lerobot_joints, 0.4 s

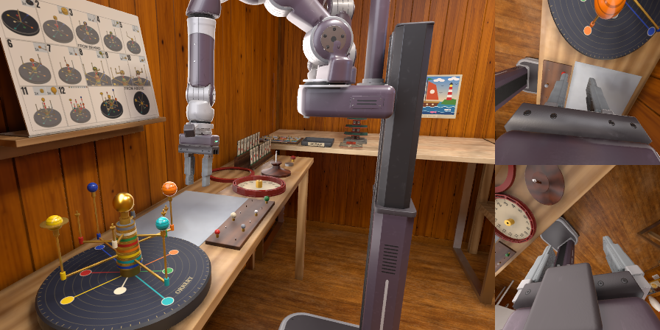R joints 66 12 36 116 0 16 -37, 177 -447 297, 0 0 -100, -47 -88 0, 94. L joints 22 45 23 109 -95 8 -15, 357 345 184, 0 15 -99, 100 4 1, 37. Torso joints 931. Base. Camera -37 1040 426, 33 -91 -24, -94 -34 0
{"right_j1.pos": 65.7, "right_j2.pos": 11.7, "right_j3.pos": 35.8, "right_j4.pos": 116.1, "right_j5.pos": -0.1, "right_j6.pos": 16.4, "right_j7.pos": -37.4, "right_grip.pos": 100, "left_j1.pos": 22.4, "left_j2.pos": 45.0, "left_j3.pos": 22.9, "left_j4.pos": 109.4, "left_j5.pos": -95.5, "left_j6.pos": 8.2, "left_j7.pos": -14.6, "left_grip.pos": 39, "t1.pos": 930.6, "forward.pos": 0.0, "left.pos": 0.0, "turn_left.pos": 0.0}

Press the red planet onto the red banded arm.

{"right_j1.pos": 65.7, "right_j2.pos": 11.7, "right_j3.pos": 35.8, "right_j4.pos": 116.1, "right_j5.pos": 0.0, "right_j6.pos": 16.4, "right_j7.pos": -37.4, "right_grip.pos": 100, "left_j1.pos": 18.8, "left_j2.pos": 35.3, "left_j3.pos": 53.1, "left_j4.pos": 91.8, "left_j5.pos": -109.9, "left_j6.pos": 10.9, "left_j7.pos": 2.0, "left_grip.pos": 30, "t1.pos": 930.5, "forward.pos": -0.1, "left.pos": 0.0, "turn_left.pos": 0.0}
